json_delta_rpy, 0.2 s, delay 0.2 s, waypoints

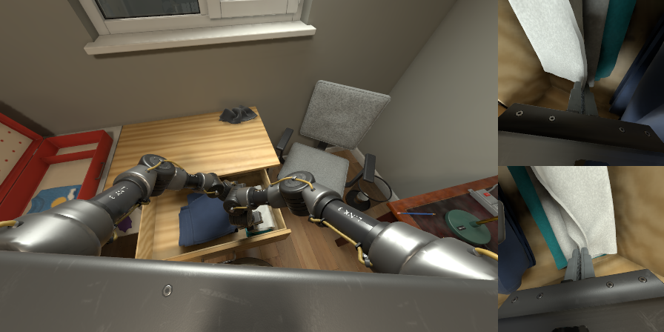R 370 -13 65, 16 -29 -94, 24 -92 32, 4. L 554 66 54, 47 -29 -84, -9 92 -37, 3. Base. Head 3 54. Camera 123 4 889, 58 3 -81, 5 -100 0

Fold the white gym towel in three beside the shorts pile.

{"right": {"position": {"x": 0.1, "y": 1.1, "z": 0.9}, "rotation": {"roll": -0.1, "pitch": 0.0, "yaw": 0.0}, "grip": 0.11}, "left": {"position": {"x": -1.0, "y": 2.0, "z": 0.8}, "rotation": {"roll": -0.4, "pitch": -0.1, "yaw": -0.1}, "grip": 0.14}, "base": {"forward": -1.1, "left": 0.0, "turn_left": 0.0}, "head": {"pan": -0.1, "tilt": 0.1}}
